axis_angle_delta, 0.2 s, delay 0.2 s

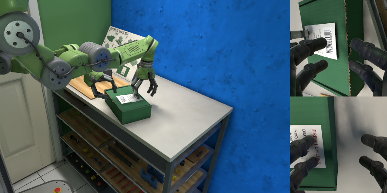R 616 -42 906, -4 0 -100, 100 -7 -4, 64, tips 18 -40 146, 18 39 147, -18 40 147, -18 -40 146. L 439 -17 939, 59 -27 -76, -76 14 -64, 32, tips 19 24 146, 18 -24 146, -18 -24 146, -18 24 147. Base. Camera 58 -890 1459, 49 72 -49, 85 -53 6

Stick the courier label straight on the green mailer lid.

right position: 0.1 0.0 -0.5; rotation: 0.31 -0.95 0.07 0.7; gripper: 6.4; index: 0.0 0.0 0.0; middle: 0.0 0.0 0.0; ring: 0.0 0.8 0.0
left position: -0.5 0.2 0.3; rotation: 0.04 -1.00 0.00 0.9; gripper: 3.2; thumb: 0.0 0.0 0.0; index: 0.0 0.0 0.0; middle: 0.0 0.0 0.0; ring: 0.0 -0.1 -0.1
base: 0.0 0.0 0.0
